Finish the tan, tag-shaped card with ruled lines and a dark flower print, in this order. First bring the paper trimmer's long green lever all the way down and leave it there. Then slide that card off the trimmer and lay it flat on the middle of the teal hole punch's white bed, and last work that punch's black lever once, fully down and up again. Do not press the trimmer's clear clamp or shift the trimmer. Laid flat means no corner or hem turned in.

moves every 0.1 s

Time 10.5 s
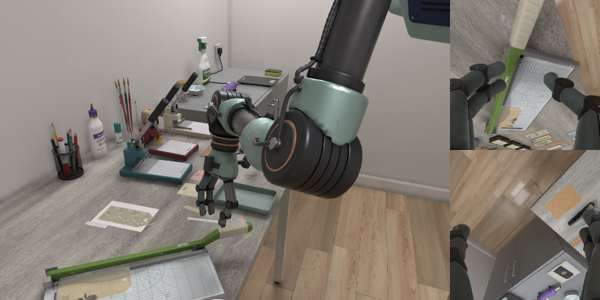C525 R601547561500600500408500461126t500425646i512574647m488574647e631515492 L491617411484596478560492420044t500531646i512470646m488470646e524548348

L456504473514474521500
L457504473514475520500
L458504473513475520500
L457504473513474521500
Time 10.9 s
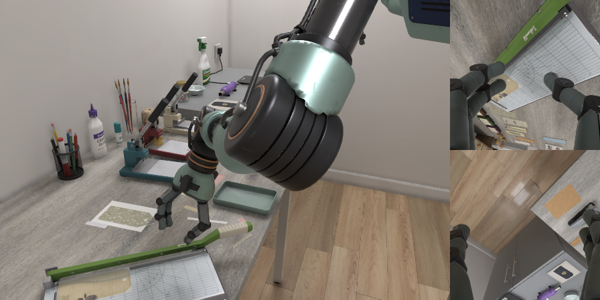C525 R601547561500600500408500461126t500425646i512574647m488574647e631515492 L472619400463592486582526449044t500531646i512470646m488470646e513536336

L457504473514474521500
L457503473514475521500
L458504473513475521500
L458504474513475520500
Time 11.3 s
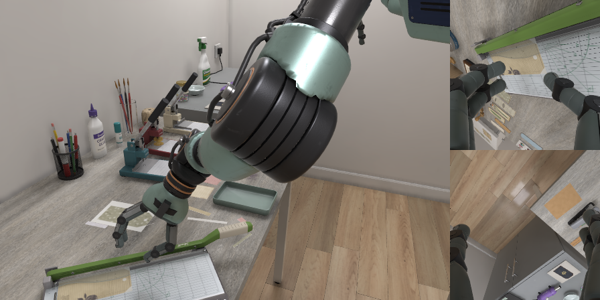C525 R601547561500600500408500461126t500425646i512574647m488574647e631515492 L453620388442580485581557488044t500531646i512470646m488470646e511532333

L460504476512476519500
L469502481509481516500
L479502486507486512500
L490500493504493507500
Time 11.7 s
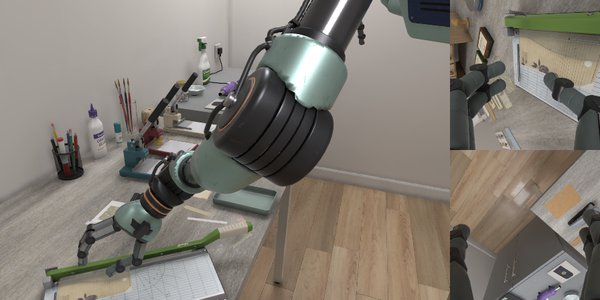C525 R601547561500600500408500461126t500425646i512574647m488574647e630515492 L438622380430568478566573519044t500531646i512470646m488470646e511535337

L497499497
hold
hold
hold
hold
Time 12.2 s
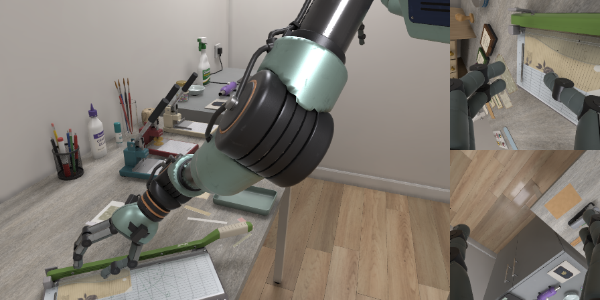C525 R601547561500600500408500461126t500425646i512574647m488574647e631515492 L437622379429567477564574521044t500531646i512470646m488470646e512536337

L501499501
L501500501
hold
L501499500
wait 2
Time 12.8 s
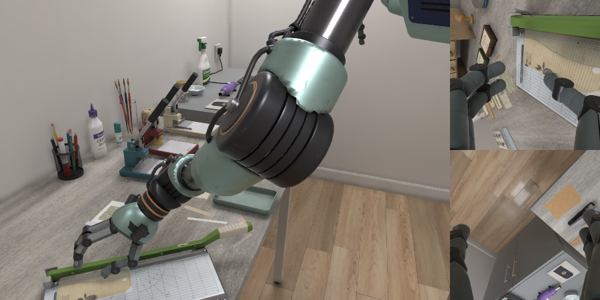C525 R601547561500600500408500461126t500425646i512574647m488574647e630515492 L437622380429567477564574521044t500531646i512470646m488470646e512536338

L500502499t500491500i500508500m500508500
L499506498t500488500i500511500m500512500
L498511498t500488500i500511500m500512500
L497514497500499500500t500494500i500505500m500505500
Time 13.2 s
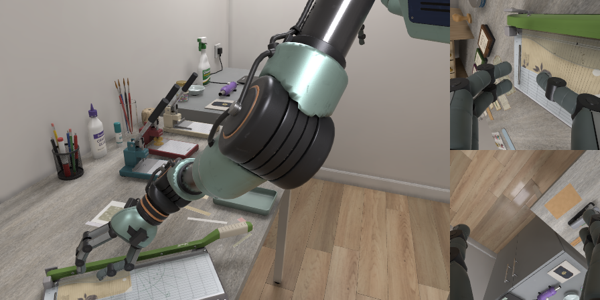C525 R601547561500600500408500461126t500425646i512574647m488574647e630515492 L436625379429567477564574521025t500521646i512479646m488479647e513538339

L497514498t500497500i500504500m500505500
L498511498t500498499i500501500m500501500
L499507499t500495498i500503499m500504499
L501506499t500499500i500501500m500501500
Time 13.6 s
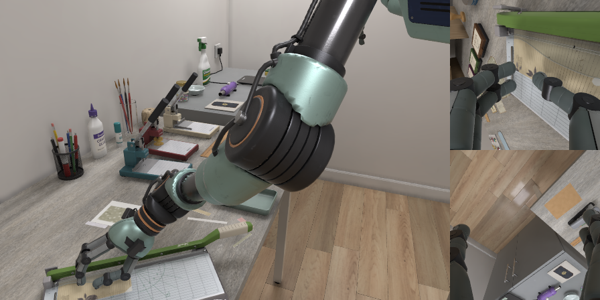C525 R601547561500600500408500461126t500425646i512574647m488574647e630515492 L435630379430567476563574521018t500517645i512482646m488483646e514541343

L501505500t500496499i500503499m500503499
L501504499t500494498i500505499m500505499
L501504499t500502501i500501501m500500501
L501504499i500500501m500499501
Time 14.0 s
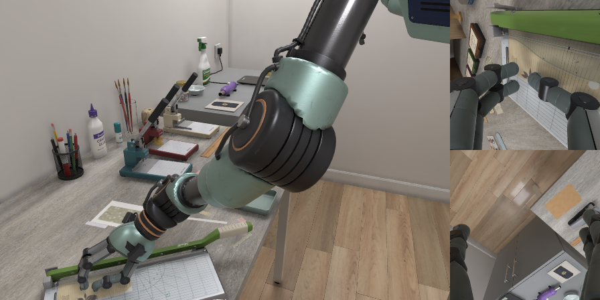C525 R601547561500600500408500461126t500425646i512574647m488574647e631515492 L435633379430567476563574521010t500512644i512485646m488486646e515543345

hold
Lt500503501
Lt500504501
hold
L502500499t500505501
L510500498
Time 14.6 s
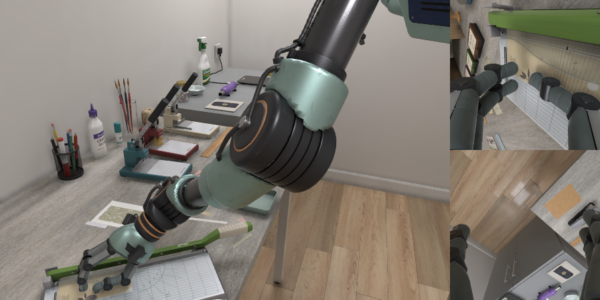C525 R601547561500600500408500461126t500425646i512574647m488574647e631515492 L435633379429567477563574521013t500514645i512484647m488485647e515543345

L519500495t500506502
L526500493
L529500491t500507502
L531500492500501500500t500507502
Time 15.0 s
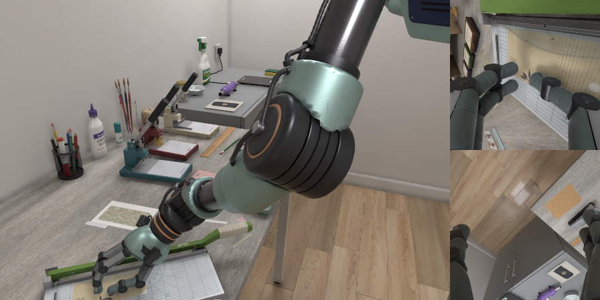C525 R601547561500600500408500461126t500425646i512574647m488574647e630515492 L444633377429567477563574521014t500515645i512484646m488484647e520543340

L532500493500503500500t500508502
L531500495500505500500
L531501496500507500500
L530501498500509500500t500508503
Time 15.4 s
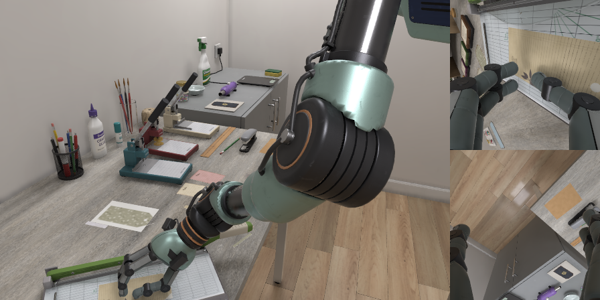C525 R601547561500600500408500461126t500425646i512574647m488574647e630515492 L456633375428567482565574517015t500516645i512484647m488484647e527541334

L530501499500510500500
L530501500500512500500
L529501501500513500500
L528501502500513499500
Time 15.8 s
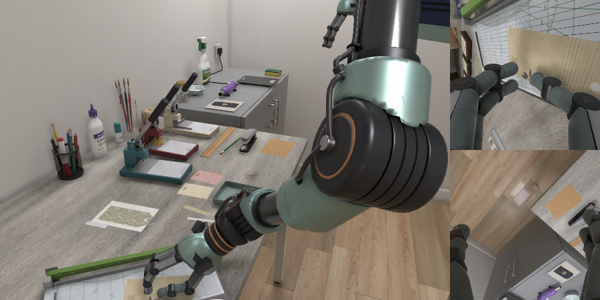C525 R601547561500600500408500461126t500425646i512574647m488574647e630515492 L468633376426567494566575506015t500516645i512484646m488484647e536539328

L527501503500512499500t500509502
L527501504500512500500
L527501504500513500500
L527501505500514500500t500509503
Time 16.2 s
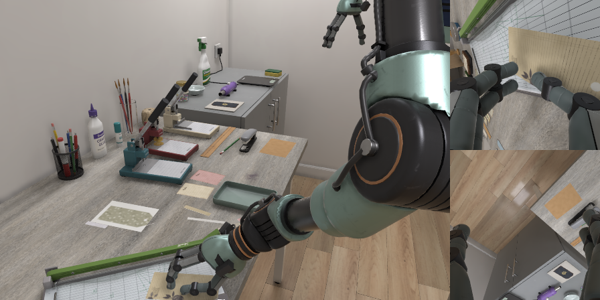C525 R601547561500600500408500461126t500425646i512574647m488574647e630515492 L479633378426567507567574494015t500516645i512484646m488484647e544537324

L525501505501514500500t500509503
L523501505501512500500
L520501504500510500500t500510503
L513501502500507500500
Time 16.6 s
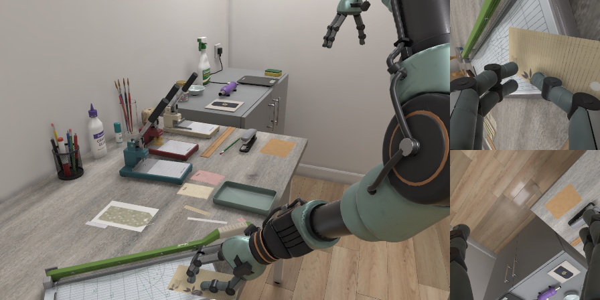C525 R601547561500600500408500461126t500425646i512574647m488574647e630515492 L488633381428567519564575483015t500517645i512484646m488484647e551534321

hold
hold
L500502499500500499500
Lt500510502
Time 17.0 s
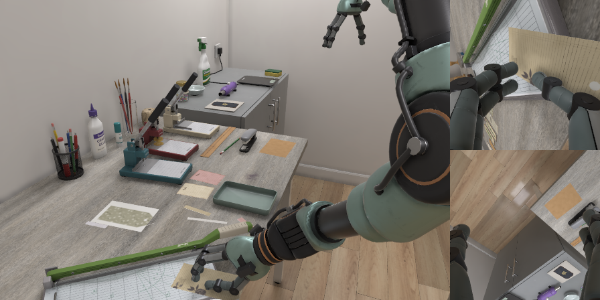C525 R601547561500600500408500461126t500425646i512574647m488574647e630515492 L489633382429567521564574481016t500517646i512484647m488484647e552534321

hold
L501501499
L501497498
L501493498
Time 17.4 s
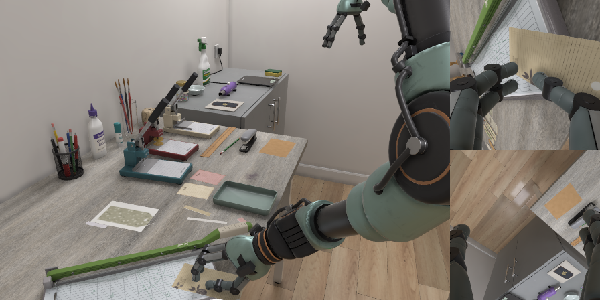C525 R601547561500600500408500461126t500425646i512574647m488574647e630515492 L490632382429567521564574481018t500519646i512484646m488484647e551534320

L500489499
L502488499501500501500t500504501
L511491498502502503500t500496499
L522496496504503505500t500492498
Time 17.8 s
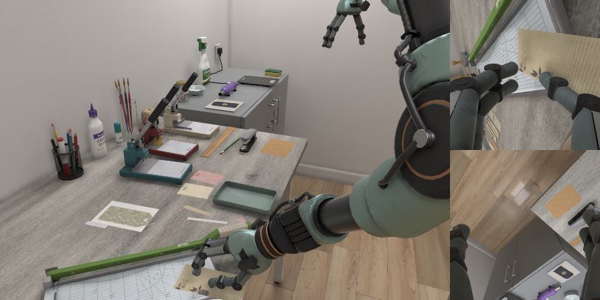C525 R601547561500600500408500461126t500425646i512574647m488574647e630515492 L491629381428566523563575481024t500525647i512484646m488484647e553531318

L530499496505504507500t500492498
L534500495506504508500
L535501496506505508500
L534504496506505507500
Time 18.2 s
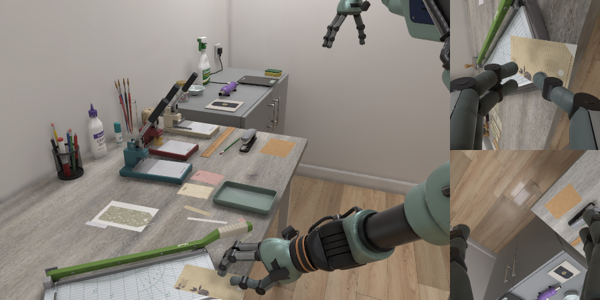C525 R601547561500600500408500461126t500425646i512574647m488574647e630515492 L504628380423556532554583484017t500518645i512484646m488484647e567530320

L527511497505504506500
L519518498503503504500
L509520500502502502500
L503518500
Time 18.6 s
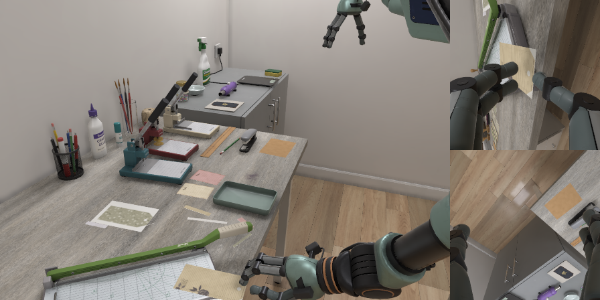C525 R601547561500600500408500461126t500425646i512574647m488574647e630515492 L513635379422549537548587486016t500518645i512484647m488484647e572534326

L500511500
L500504499
hold
hold
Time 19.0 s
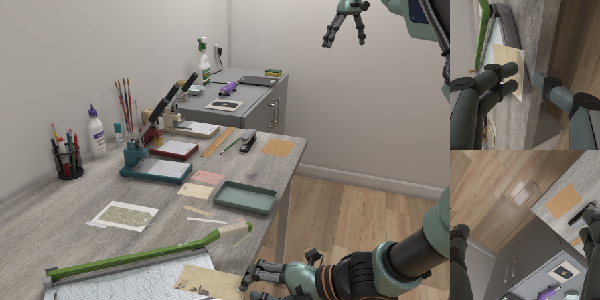C525 R601547561500600500408500461126t500425646i512574647m488574647e630515492 L513638379422549538548587486016t500518645i512484647m488484647e571536328

hold
hold
L500500499
L499500499
hold
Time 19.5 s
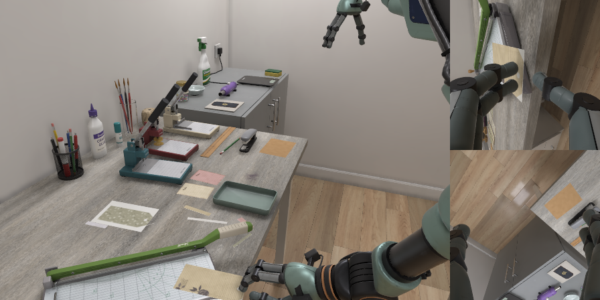C525 R601547561500600500408500461126t500425646i512574647m488574647e630515492 L512638379422549538548587486016t500518645i512484647m488484647e571537328

hold
hold
L495500500
L489500502500500501500
L485500503501500502500
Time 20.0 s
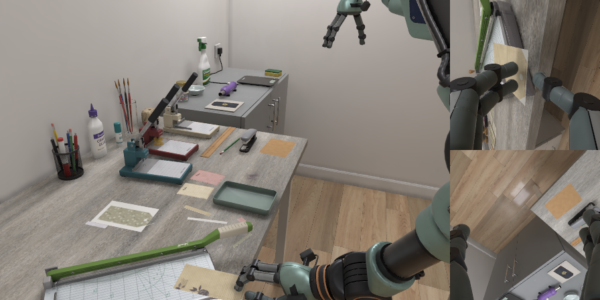C525 R601547561500600500408500461126t500425646i512574647m488574647e630515492 L509638380421549538547587486016t500518645i512484647m488484647e570537328

L485500503501500504500
L489499502502500506500
L494498502502500507500
L498498501501500505500
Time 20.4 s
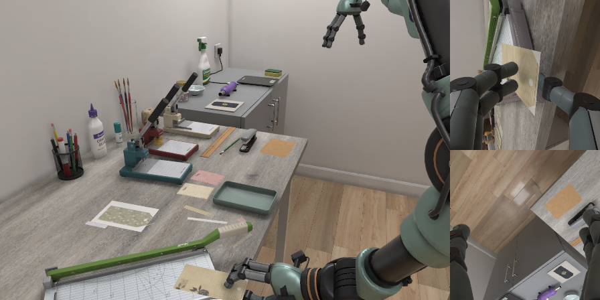C525 R601547561500600500408500461126t500425646i512574647m488574647e630515492 L505638381418541539540591488016t500518645i512484646m488484647e567540330

hold
hold
hold
Lt500495500i500504500m500504500
hold
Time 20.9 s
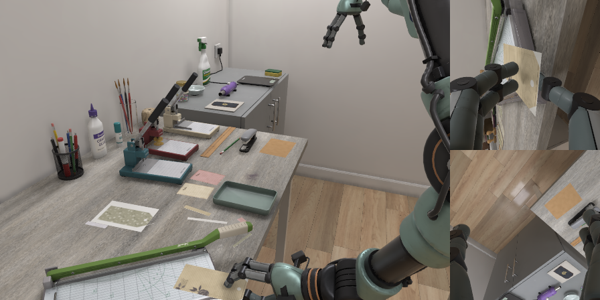C525 R601547561500600500408500461126t500425646i512574647m488574647e630515492 L505638381417540539539591488013t500515645i512485647m488486647e567541331

Lt500495500m500504500
Lt500494499i500504499m500505499
Lt500494499i500505499m500505499
Lm500505499
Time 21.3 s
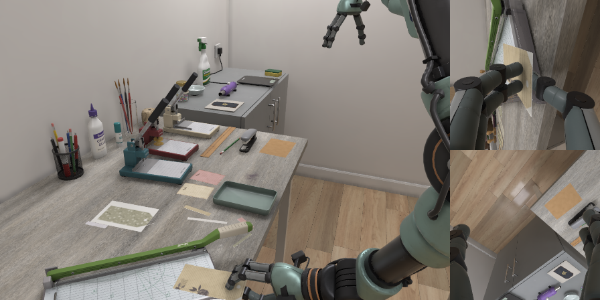C525 R601547561500600500408500461126t500425646i512574647m488574647e630515492 L505638381417541539539591488001t500509645i512490646m488491646e567541331

Li500504499
hold
hold
L501492499502500504500i500502500
L503484498503500509500
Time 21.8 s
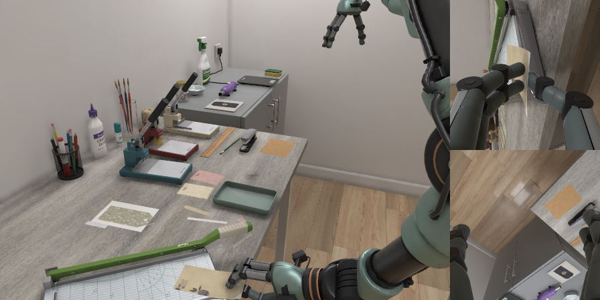C525 R601547561500600500408500461126t500425646i512574647m488574647e630515492 L505636381416537540536593490000t500508645i512492646m488492646e567541331

L505477498504500512500
L506473498504500513500
L505474498504500511500
L504479498503500509500
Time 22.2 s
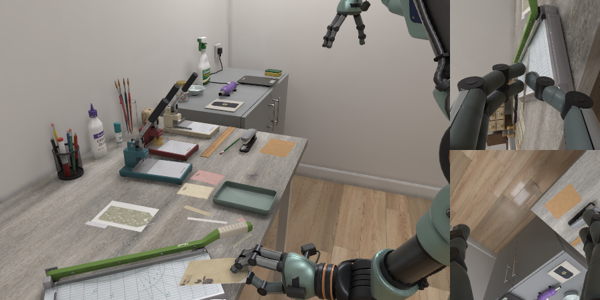C525 R601547561500600500408500461126t500425646i512574647m488574647e630515492 L507625381411521541520598495000t500508645i512492646m488492646e570539330

L502488498
L501495499
L500499499500500501500
hold
